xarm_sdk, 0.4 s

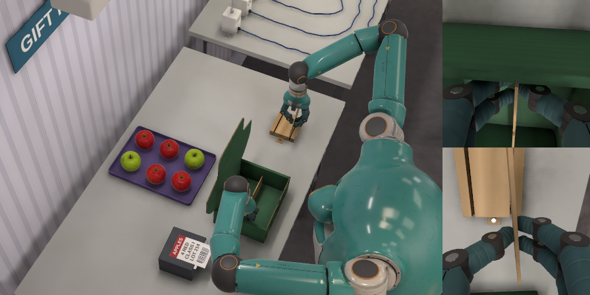R 280 -455 105, -6 1 -100, -99 9 6, 0, tips 0 -9 145, 12 6 147, -12 6 146. L 371 -77 58, -11 -24 -96, 98 -19 -6, 0, tips 0 9 145, 12 -6 147, -12 -6 147. Base. Camera 261 933 1763, 11 -59 -80, -97 -24 4
right.set_servo_cartesian([279.8, -455.2, 105.0, 176.3, 0.0, -95.3])
right.set_gripper_position(0)
right.move_thumb(0.0, -9.1, 144.8)
right.move_index(11.5, 6.1, 146.5)
right.move_middle(-11.5, 6.3, 146.5)
left.set_servo_cartesian([371.0, -76.6, 58.2, -176.5, 15.1, 79.9])
left.set_gripper_position(0)
left.move_thumb(0.0, 9.1, 145.1)
left.move_index(11.5, -6.2, 146.6)
left.move_middle(-11.5, -6.5, 146.7)
base.move(0.0, 0.0, 0.0)

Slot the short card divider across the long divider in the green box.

right.set_servo_cartesian([278.2, -377.9, 140.7, 176.3, 0.0, -63.9])
right.move_thumb(0.0, 1.5, 140.1)
right.move_index(11.5, -2.0, 142.9)
right.move_middle(-11.5, -0.9, 143.3)
left.set_servo_cartesian([371.0, -76.5, 58.0, -176.4, 15.1, 80.0])
left.move_thumb(0.0, -0.1, 140.8)
left.move_index(11.5, 1.2, 143.3)
left.move_middle(-11.5, 1.1, 143.3)
base.move(0.0, -0.1, 0.0)
